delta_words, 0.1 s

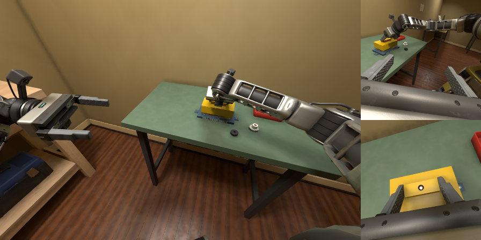R 185 335 535, 22 70 68, 95 0 -32, 69. L -215 209 258, 99 15 7, 7 5 -100, 110. Camera 423, 0 65 76, 100 0 0

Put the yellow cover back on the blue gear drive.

R down 6 close 10 L right 0
